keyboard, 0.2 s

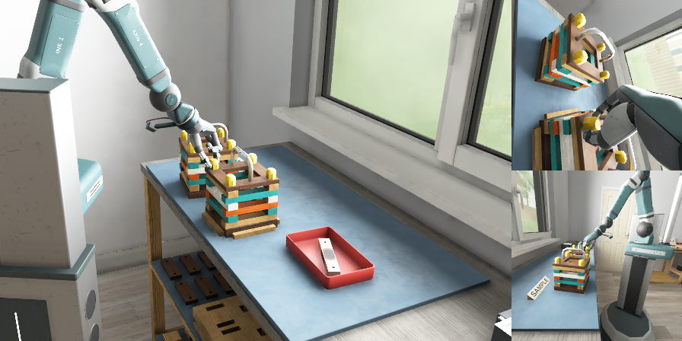R -100 539 1356, 34 92 -18, 47 0 88, 14, tips 15 26 124, 16 67 125, 6 43 71. Base. Camera 714, 1 38 92, 100 -3 0

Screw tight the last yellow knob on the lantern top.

> x1 thumb 0 1 0 index -1 -1 0 middle 0 0 3
